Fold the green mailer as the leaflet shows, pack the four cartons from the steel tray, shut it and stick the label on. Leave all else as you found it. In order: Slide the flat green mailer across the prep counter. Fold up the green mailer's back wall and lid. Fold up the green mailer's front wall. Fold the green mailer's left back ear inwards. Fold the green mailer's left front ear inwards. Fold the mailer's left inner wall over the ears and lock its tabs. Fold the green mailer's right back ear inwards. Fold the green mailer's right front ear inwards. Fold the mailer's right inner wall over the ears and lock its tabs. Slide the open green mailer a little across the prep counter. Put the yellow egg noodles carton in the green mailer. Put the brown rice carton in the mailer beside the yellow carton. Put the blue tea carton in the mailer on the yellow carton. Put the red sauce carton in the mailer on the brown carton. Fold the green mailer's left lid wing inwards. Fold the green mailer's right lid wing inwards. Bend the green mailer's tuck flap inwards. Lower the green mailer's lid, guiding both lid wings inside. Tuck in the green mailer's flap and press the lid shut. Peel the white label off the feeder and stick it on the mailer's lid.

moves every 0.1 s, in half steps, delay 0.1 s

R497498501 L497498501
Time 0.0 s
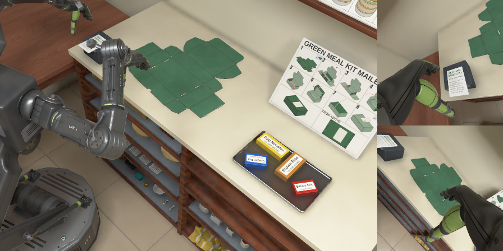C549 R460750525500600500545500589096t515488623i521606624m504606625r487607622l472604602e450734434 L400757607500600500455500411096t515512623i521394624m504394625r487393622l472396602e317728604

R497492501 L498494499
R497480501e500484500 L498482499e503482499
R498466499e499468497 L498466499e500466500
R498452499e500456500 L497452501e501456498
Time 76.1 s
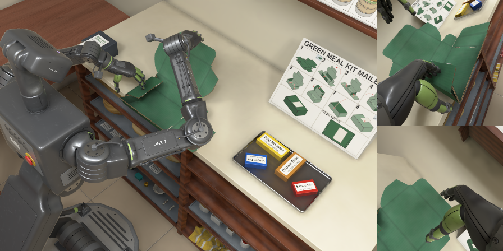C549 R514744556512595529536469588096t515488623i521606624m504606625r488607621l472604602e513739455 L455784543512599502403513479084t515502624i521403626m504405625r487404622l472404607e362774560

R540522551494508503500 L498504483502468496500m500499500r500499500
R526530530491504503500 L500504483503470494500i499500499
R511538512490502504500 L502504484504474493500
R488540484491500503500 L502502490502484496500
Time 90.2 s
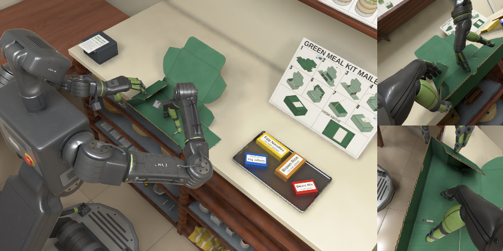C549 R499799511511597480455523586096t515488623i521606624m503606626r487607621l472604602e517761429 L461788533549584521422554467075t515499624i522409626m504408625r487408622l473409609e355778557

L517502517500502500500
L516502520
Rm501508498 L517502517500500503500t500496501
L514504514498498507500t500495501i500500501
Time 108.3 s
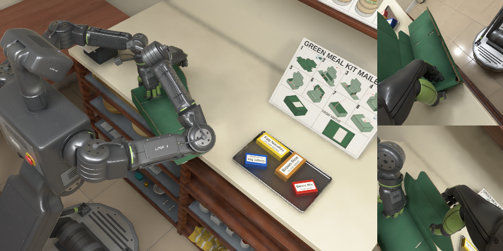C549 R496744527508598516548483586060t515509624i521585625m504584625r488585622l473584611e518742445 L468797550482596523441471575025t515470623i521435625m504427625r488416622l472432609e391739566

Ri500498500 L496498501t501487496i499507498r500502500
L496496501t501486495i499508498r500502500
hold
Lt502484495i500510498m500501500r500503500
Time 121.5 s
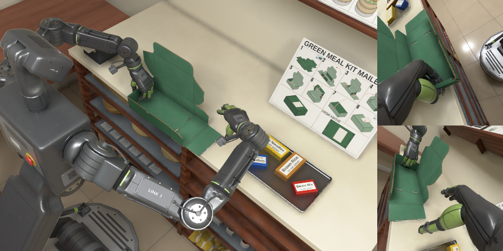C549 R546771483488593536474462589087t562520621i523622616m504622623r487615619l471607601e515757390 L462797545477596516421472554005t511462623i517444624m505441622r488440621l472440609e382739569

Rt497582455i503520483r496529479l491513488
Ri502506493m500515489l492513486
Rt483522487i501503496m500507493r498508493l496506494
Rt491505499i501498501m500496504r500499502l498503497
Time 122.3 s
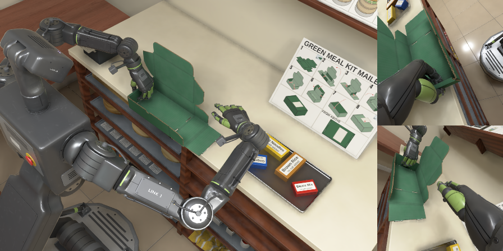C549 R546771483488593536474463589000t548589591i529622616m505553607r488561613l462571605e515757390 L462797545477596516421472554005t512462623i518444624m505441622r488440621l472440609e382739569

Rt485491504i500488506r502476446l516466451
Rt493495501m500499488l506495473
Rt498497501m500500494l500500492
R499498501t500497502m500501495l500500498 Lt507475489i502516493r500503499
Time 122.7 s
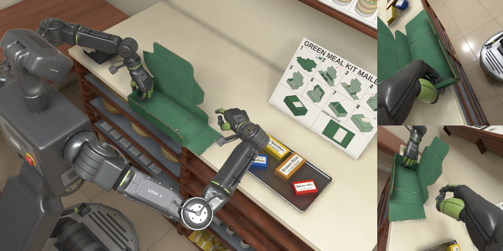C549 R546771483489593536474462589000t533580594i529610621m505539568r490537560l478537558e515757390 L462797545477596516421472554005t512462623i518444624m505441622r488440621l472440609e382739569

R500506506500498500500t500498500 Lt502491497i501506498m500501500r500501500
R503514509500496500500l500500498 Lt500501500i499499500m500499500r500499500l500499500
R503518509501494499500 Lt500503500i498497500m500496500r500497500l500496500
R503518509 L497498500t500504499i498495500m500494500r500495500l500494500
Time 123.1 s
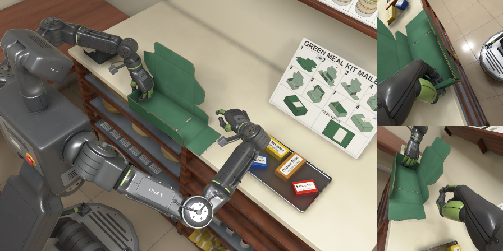C549 R547774484488593536471462588000t533578594i529610622m505540564r490537559l478537555e516759393 L462798545477596517421471554010t512465623i518442624m505439622r488439621l472439609e382739569

R504518510500496500500l500501499 Lt502511500i501489500m500491501r500491500l500489500
R505516509501496501500 Li502489501m499494502r500494501
R507518510501494501500 L501496499500502500500t502519502i502482501m499484503r500485501l500484500
R507520510501494499500 L506496497499506499500t501520501i502480501m499481502r500482501l499480500
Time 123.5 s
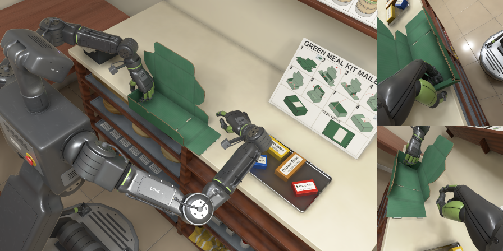C549 R548779486485592536468461587000t533578594i529610622m505540564r490537559l478538555e516761397 L462797545477596517421471554034t514477624i519428625m504428625r488428622l472426610e382739569

R505522511501494499500 L510496499497508497500t501516501r500484500l500484499
R505522511 L508496500499510499500
R505522511501496501500 L508496500499510499500
R507520510501494501500 L507498499499508499500
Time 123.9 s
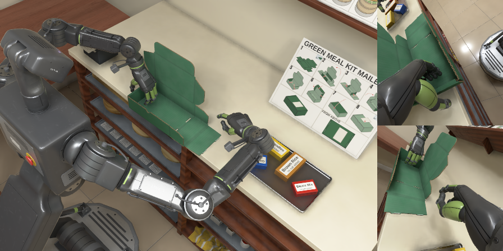C549 R550784489484592536465460585000t533578594i529610622m505540564r490537559l478538555e516763402 L464797545479596517425473560065t515493625i521413626m504413625r488413622l473413610e385739568

R505522511501494499500 L507498499499508499500
R505522511501494499500 L508496500499506499500
R507522513501494499500 L504498499499504499500
R507524513500494500500 L500500500
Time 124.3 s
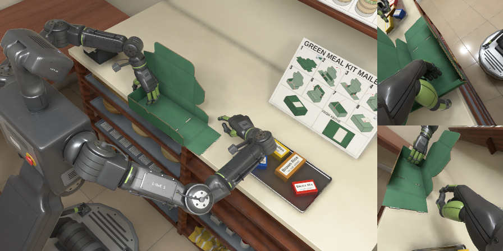C549 R552790491482591537461459583000t533578594i529610622m505540564r490537559l478538555e517765408 L466797545480597517427474564066t515494625i521413626m504413625r488412622l473414610e387740568

R507526513500494500500
R508526514503494500500 L497500500
R507524516503494500500 L497502500
R502524517 L497504500
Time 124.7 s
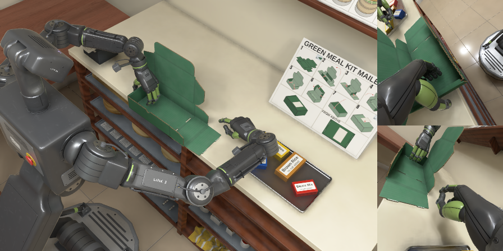C549 R554796495480591537458458580000t533578594i529610622m505540564r490537559l478538555e517765416 L467798545480597517428474564066t515494625i521413626m504413625r488412622l473414610e387740568

R495524524500498500500 L497510500
R488524531 L497514497
R482524536 L497516500
R482524536 L497516500
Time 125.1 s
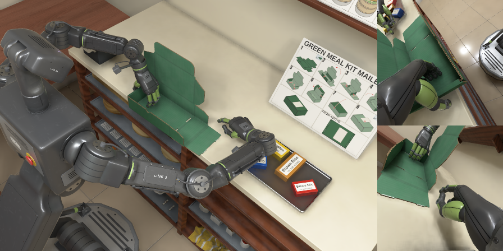C549 R553801500479591537457458580000t533578594i529610622m505540564r490537559l478538555e516766421 L467800545481597517427474564065t515494625i521414626m504413625r488412622l473414610e387741568

R487514524 L496516501
L494516503i500497500
Li500496500
Lm500498500
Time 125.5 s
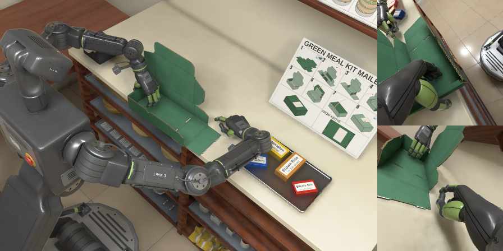C549 R551804504479591537457458580000t533578594i529610622m505540564r490537559l478538555e515767425 L467800545482597516427476564064t515494625i521416625m504414625r488412622l473414610e386742568

R500498500499500499500 Li500495500m500497500
R497504497487504493500 Li500494500
R495510491475510488500
R493512490469514485500 Li500493500m500497501
R495508491473514487500 Li500493500
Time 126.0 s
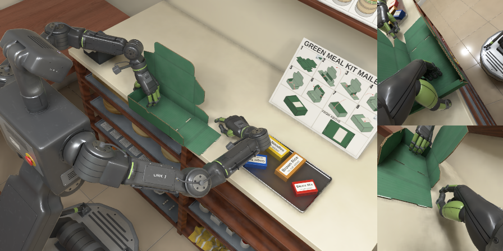C549 R551806502486596526459471586000t533578594i529610622m505540564r490537559l478538555e516767420 L467800545482597516427476564064t515494625i521415625m504413625r488412622l473414610e386742568

R493506490483508491500 Li500492500m500497501
R489506488492504497500
R486506486 Li500492500m500497501
R482504481 Li499491500
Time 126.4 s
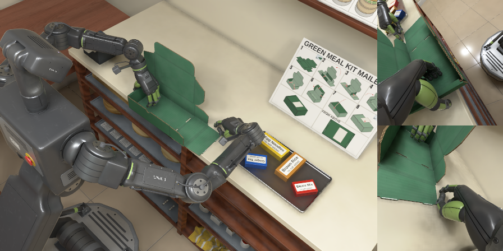C549 R550808500493599515462483591000t533578594i529610621m505540564r490537559l478538555e516768416 L467800545482597516427476564065t515494625i521415625m504413625r488412622l473414610e386742568

R481504480 Lm500497501
R481502480 Li499491500
R486502488 Li499490500m500497501
R493502496i503497501 Lm500497501
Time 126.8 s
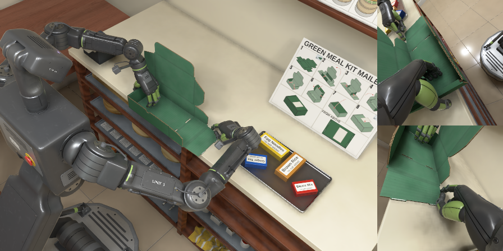C549 R546808495493598516463482591000t533578594i527612621m505540564r490537559l478538555e515769410 L467800545482597516427476564065t515494625i521415626m504413625r488412622l473414610e386742568

Li499489499
hold
R494502500i504496501
R492502497 L494516503504502504500i498489499
R490502493i505496501 L494514503503506503500i498488499
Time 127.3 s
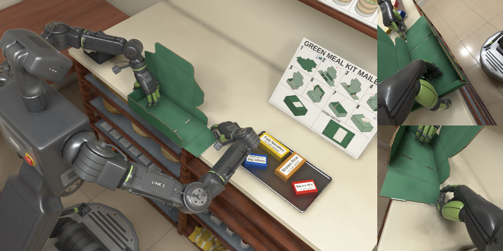C549 R546808495493598516463482591000t533578594i527611621m505540564r490537559l478538555e515769410 L467800545482597516427477565065t515494625i522414626m505412625r488412622l473413610e386742568

R489502491 L494514503503508503500m499498501
R490500493 L494514503504506504500e511496497
R497496503 L494514503504504504500i499490498
R507490513500496500500i503497501
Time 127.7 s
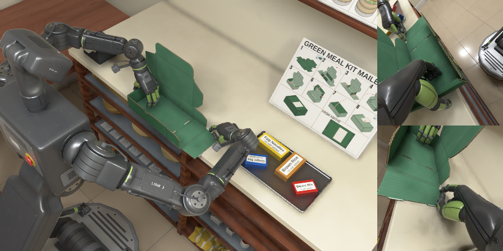C549 R545808494493598516463482591000t533578594i529609621m505540564r490537559l478538555e514769408 L467800545483597517431477569067t515494625i521412626m504411626r488412622l473413610e387742568

R512486522508496503500 Lm499500500
R512484527520496506500i500501500 Li500493499
R508488528525494509500i498502499 Li500494500
R502490531525492512500i497502499 Li500495500
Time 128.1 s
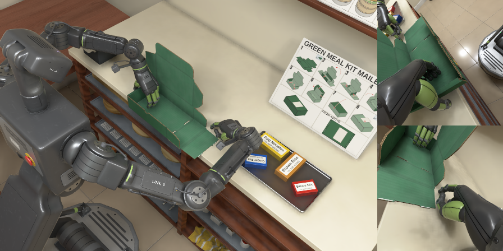C549 R547806498490597523462475589000t533578594i532607622m505540564r490537559l478538555e515769412 L467800545484597517432477569068t515494625i520409625m504411625r488412622l473413610e387742568

R486498538520492509500 Li500496500m500501501
R471504542514492506500i499501500
R477504528508496503500 L494514503i500497500
R490500510
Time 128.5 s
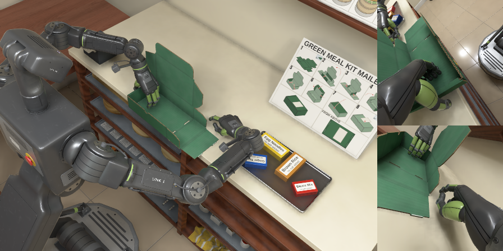C549 R544806507481591536459459582000t533578594i529609621m505540564r490537559l478538555e513772420 L467800545484597516431477569068t515494625i521410625m504412625r488412622l473413610e387742568

Li500498500
Lm500501500
R496498496 Li500499500
R478498482500502500500 L494518503
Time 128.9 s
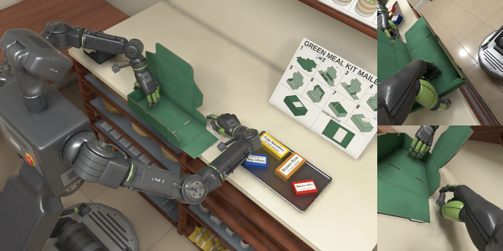C549 R543806508481591538459458581000t533578594i529610621m505540564r490537559l478538555e513773420 L467800545484597517431477569067t515494625i521410625m504412625r488412622l473413610e387742568

R458496468500508500500 L493520504i500499500
R447496462497516500500e484514405 L491520503i500499501
R443496466496524498500 Li500500501
R444494476494530500500
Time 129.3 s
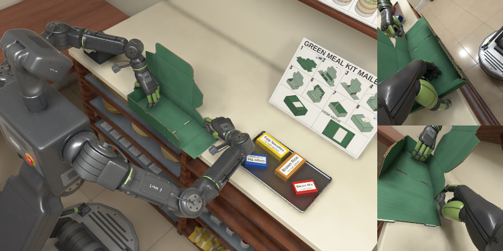C549 R535806501485591538466459585000t533578594i528610621m505540564r490537559l478538555e509776401 L467800545484597516431478569066t515494625i521412625m504414625r488412622l473413610e387742568

R445492486494532500500 Lm500499500
R446490493493532498500
R446490496492534500500
R448490500492534500500
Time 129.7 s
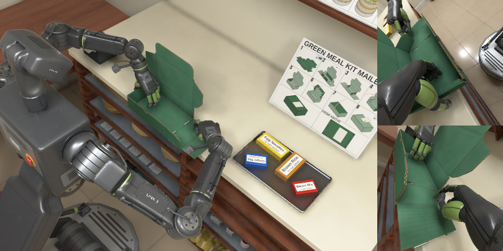C549 R526805498494593536485464592000t533578594i528609622m505540564r490537559l478538555e508773390 L467800545484598516431478569066t515494625i521412625m504413625r488412622l473413610e387742568

R448490506493534501500i502502499
R450488511491534503500 Lm500499500
R452490516491534503500 Li500500501
R457490522492534500500
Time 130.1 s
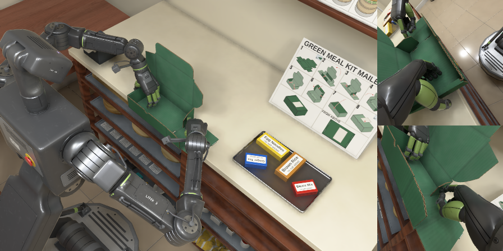C549 R515802499503595530512470595000t533578594i529609621m505540564r490537559l478538555e506774388 L467800545484598516431478569066t515494625i521412625m504413625r488412622l473413610e387742568

R461490529493536501500i501502500
R464490537493536501500
R466492543494532500500 L491522505
R475494552497528500500i501502499 Li499500500
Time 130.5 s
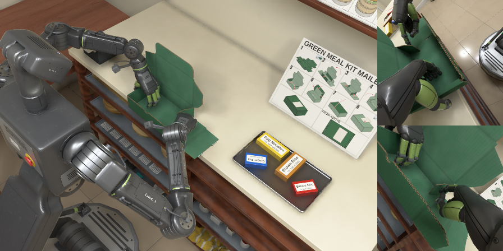C549 R506801505509597524537475589000t533578594i529610622m505540564r490537559l478538555e502786402 L467800545485598516431478569066t515494625i521412626m504412625r488412622l473412610e387742568

R485496551497522500500i501501499
R498496507491500503500
R511494456487478504500
R521492438486466505500 Li500501500m500501500
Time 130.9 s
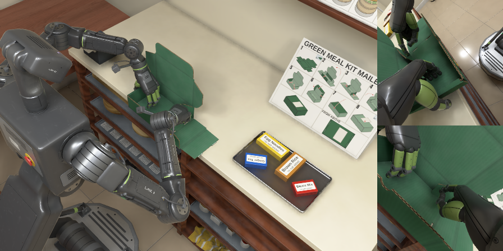C549 R504800509509598519544479588000t533578594i530610621m505540564r490537559l478538555e503786407 L467800545485598515431478569067t515494625i521412625m504412625r488412622l473412610e387742568

R527492447486464505500i499501500
R532492458487464504500i499500500
R533494465486466502500i499499500
R532492470486466502500
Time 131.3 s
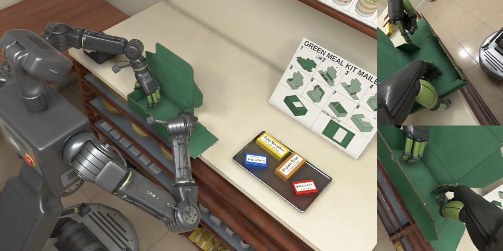C549 R510799498503599510519489598000t533578594i529611621m505540564r490537559l478538555e509775396 L467800545485598516431478569066t515494625i521413625m504413625r488412622l473412610e387742568

R532490470486466502500
R530492471487464501500
R528494471489464500500
R522496474490464498500
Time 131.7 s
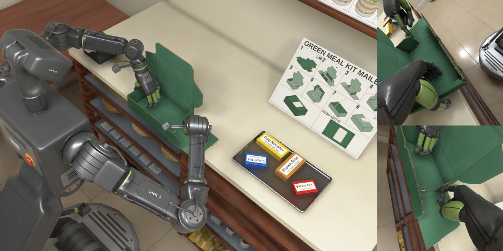C549 R517797491500600501493499600000t533578594i529610621m505540564r490537559l478538555e512768395 L467800545485598516431478569066t515494625i521413625m504413625r488412622l473412610e387742568

R518496475490464498500
R516496476492464497500
R516496476490464496500
R515498475490464496500
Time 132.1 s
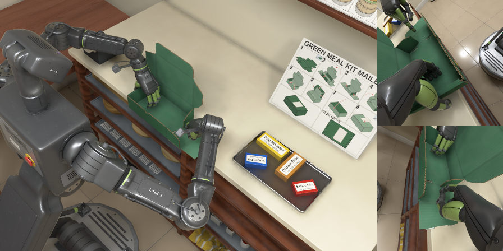C549 R521796484502600495466506594000t533578594i529610621m505540564r490537559l478538555e514765396 L467800545485598516431478569066t515494625i521413625m504413625r488412622l473412610e387742568

R513498476492464497500
R515496478493466496500 Lm500499501
R512496475493466496500
R492500469492468497500
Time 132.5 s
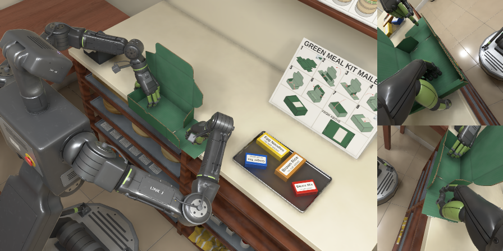C549 R525796480507599491446511583000t533578594i529610621m505540564r490537559l478538555e515764398 L467800545485598516431478569066t515494625i521413625m504413625r488412622l473412610e387742568

R470504462494472497500 Li499501501
R444508467496480498500
R430508481497488500500
R449506513 Li499500501
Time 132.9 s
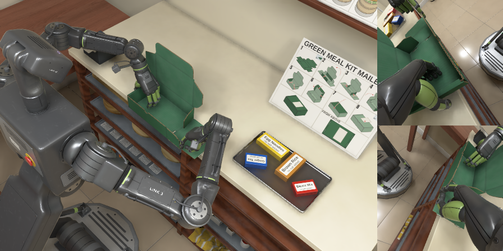C549 R517797472511599489429516569000t533578594i529610621m505540564r490537559l478538555e514763393 L467800545485598516431478569066t515494625i521413626m504413625r488412622l473412610e387742568

R483502543500498500500
R516498557 Lm500499500
R531498556
R530496557
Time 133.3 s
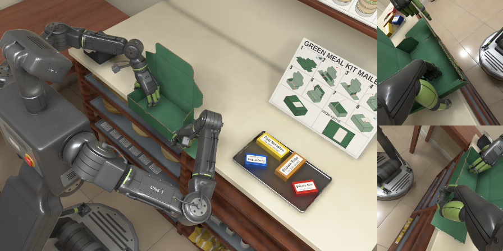C549 R515798480511599489428516568000t533578594i529610621m505540564r490537559l478538555e515766404 L467800545485598516431478569066t515494625i521413626m504413626r488412622l473412610e387742568

R520494561
R501492562i499500501 Li500500499
R484490562i499500501
R469488554
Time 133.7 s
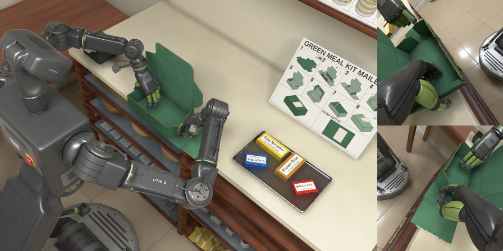C549 R518797491511599488428516567000t533578594i530609621m505540564r490537559l478538555e516767414 L467800545485598516431478569066t515494625i521413626m504412625r488412622l473412610e387742568

R456486544
R444488528i499500500
R440490515
R442494503 Li499500501
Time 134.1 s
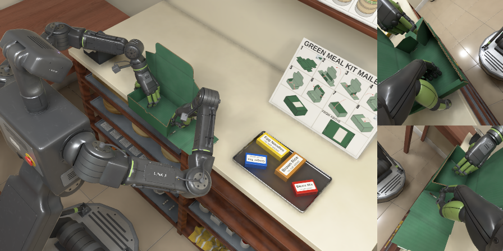C549 R510795500511599488428516568000t533578594i528608623m505540564r490537559l478538555e515768423 L468800545485598516431478569066t515494625i521413625m504413625r488412622l473412610e387742568

R452498496i500502499
R470498495
Ri501502498
Ri501503498
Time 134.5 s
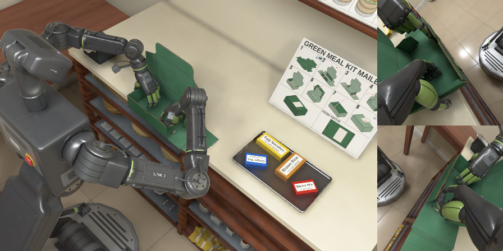C549 R501794500512599489428516568000t533578594i527608622m505540564r490537559l478538555e514769423 L467800545485598516431478569066t515494625i521413625m504412625r488412622l473412610e387742568

Ri502503498 Li500500501
R503500500500502500500
R528498498500514500500
R555498494501528501500i501502500
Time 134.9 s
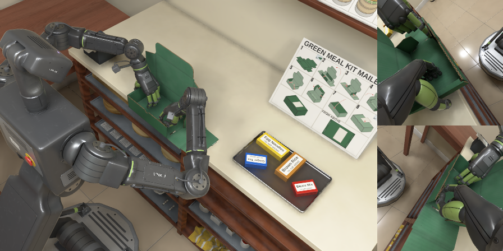C549 R501795500511599489430516569000t533578594i529611620m505540564r490537559l478538555e515769422 L467800545485598516431478569066t515494625i521413626m504412625r488412622l473412610e387742568

R557498484501536501500i501502500
R542498477504536502500i500499501
R528496471504536502500
R521498469504536502500i499498501 Li499500500
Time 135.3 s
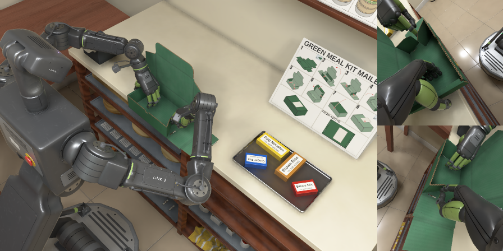C549 R512794496506599488449513585000t533578594i529612621m505540564r490537559l478538555e515768413 L467800545485598515431478569066t515494625i521413626m504412625r488412622l473412610e387742568

R519498476504536502500
R516498485504536502500 Lm499500501
R511498497504536502500
R507498507504534502500
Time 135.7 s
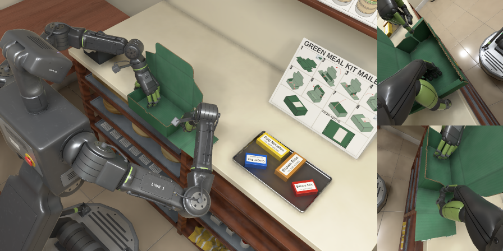C549 R516794492502599490475510596000t533578594i529610621m505540564r490537559l478538555e514768404 L467800545485598516431478569066t515494625i521413625m504413625r488412622l473412610e387742568

R504498513503534500500
R498500516503536500500
R484500521501536499500 Lm500499500
R471498525501536499500
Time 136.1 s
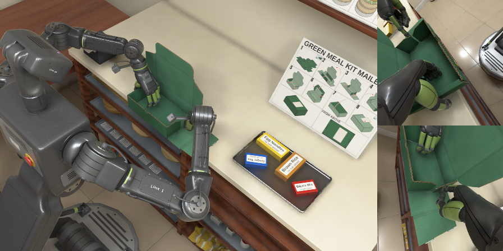C549 R517794494499600493501507600000t533578594i529610621m505540564r490537559l478538555e513770404 L467800545485598516431478569066t515494625i521413626m504413625r488412622l473412610e387742568

R464498529500536500500
R460498533500534500500
R461498537500534500500e496514548
R462498541501536499500
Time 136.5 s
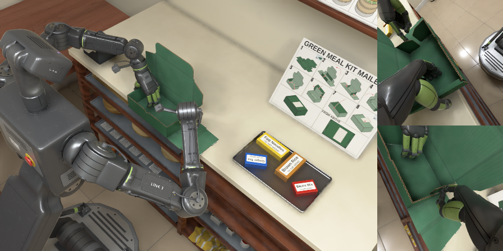C549 R509794501497600493527507596000t533578594i528610622m505540564r490537559l478538555e512774412 L467800545485598516431478569066t515494625i521413625m504412625r488412622l473412610e387742568

R468502547507532496500 Lm501500500
R476504550511526495500i501500499
R487506548513522493500
R498506538512514492500i501501499 Li501500500
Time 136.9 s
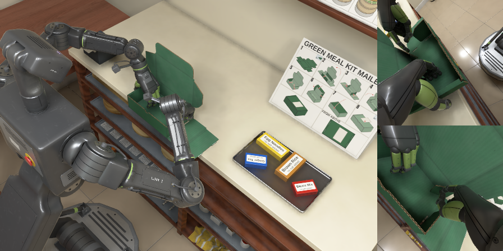C549 R503795511499600500548501588000t533578594i528609622m505540564r490537559l478538555e509778423 L467800545485598516431478569066t515494625i521413625m504412625r488412622l473412609e387742568

R504500496501496499500i501501500 Li501500500
R508494454489478505500i501502500 Li500501500
R516490435487470507500i500501500
R519492438490468504500i500501499 Lm499500501
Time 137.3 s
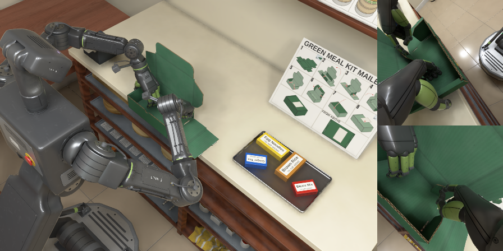C549 R504795509499600499545501589000t533578594i529609621m505540564r490537559l478538555e510777420 L467800545485598515431478569066t515494625i522412625m505412625r488412622l473412609e387742568

R527496444494466503500i499500500 Lm499500501
R534498451499464501500
R538500456503464500500
R535502456507466499500 Li500500501
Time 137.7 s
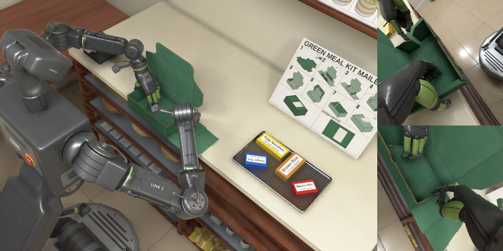C549 R511794497499600495521505598000t533578594i529610621m505540564r490537559l478538555e513771405 L467800545485598516431478569066t515494625i521413625m504413625r488412622l473412609e387742568

R532506453511470495500 Lm499499501
R527510450517472492500
R521512447523476489500
R520514445526480489500
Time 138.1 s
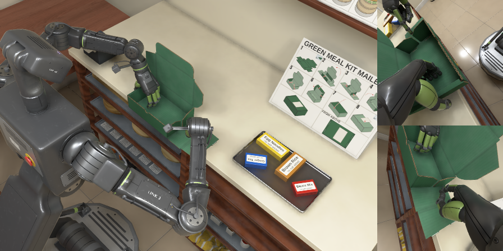C549 R519796485503600506495494600000t533578594i529610621m505540564r490537559l478538555e510763383 L467800545485598516431478569066t515494625i521413625m504413625r488412622l473412609e387742568

R518514447529480489500
R520514448529480489500 Li500500501
R519512457523482489500 Lm499498501
R517512462520486489500
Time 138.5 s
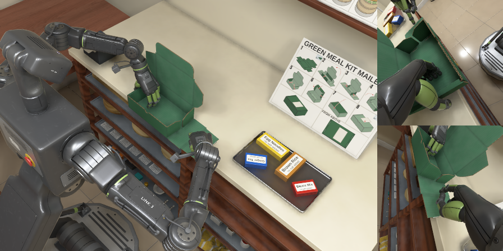C549 R523799475509597525481477596000t533578594i529610621m505540564r490537559l478538555e505752369 L467800545485598516431478569066t515494625i521413625m504413625r488412622l473412609e387742568

R515512466519488491500e489446474
R512512472516488493500e489476483
R512510475514488495500e479520481 Lm500498500
R512508475514488495500e468552478
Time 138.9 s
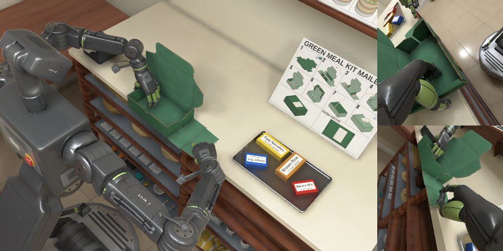C549 R527801467512591540469465588000t533578594i529610621m505540564r490537559l478538555e501744362 L467800545485598516431478569066t515494625i521413626m504413626r488412622l473412609e387742568

R512508472516488493500e461566479
R517512462520484489500e452578482
R518514455523484489500e454576489
R511510473514490495500e473546498 Li501500500
